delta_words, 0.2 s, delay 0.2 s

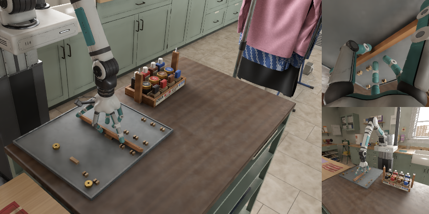R -142 763 949, 0 100 0, 58 0 81, 42, tips 0 -29 146, 113 -36 129, 17 23 146, -17 23 146, -112 -37 129. Base. Camera 1683, 5 57 82, 100 -9 0

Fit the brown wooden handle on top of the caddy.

R right 9 down 11 away 9 cw 2 open 1t500501500i500500500m500500500r500500500l500500500 B500500500
